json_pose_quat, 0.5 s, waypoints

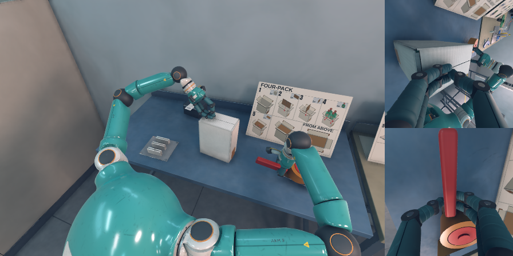R 569 -279 926, 26 15 -95, 91 28 30, 16, tips 0 -15 144, 12 18 147, -12 17 147. L 536 60 1079, 12 -69 -71, 11 -70 70, 0, tips 0 6 144, 12 -2 145, -12 -2 145. Base. Camera -61 -374 1624, 56 53 -64, 65 -76 -5
{"right": {"position": [0.569, -0.279, 0.926], "rotation": [0.061, 0.582, 0.798, 0.141], "gripper": 0.016, "thumb": [0.000, -0.015, 0.144], "index": [0.012, 0.018, 0.147], "middle": [-0.012, 0.017, 0.147]}, "left": {"position": [0.536, 0.060, 1.079], "rotation": [0.377, 0.922, 0.074, 0.033], "gripper": 0.000, "thumb": [0.000, 0.006, 0.144], "index": [0.012, -0.002, 0.145], "middle": [-0.012, -0.002, 0.145]}, "base": [0.000, 0.000, 0.000]}

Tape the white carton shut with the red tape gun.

{"right": {"position": [0.582, -0.284, 0.948], "rotation": [0.075, 0.620, 0.749, 0.223], "gripper": 0.002, "thumb": [0.000, 0.005, 0.135], "index": [0.012, -0.002, 0.139], "middle": [-0.012, -0.002, 0.139]}, "left": {"position": [0.536, 0.059, 1.072], "rotation": [0.378, 0.922, 0.075, 0.030], "thumb": [0.000, 0.005, 0.143], "index": [0.012, -0.005, 0.146], "middle": [-0.012, -0.005, 0.146]}}
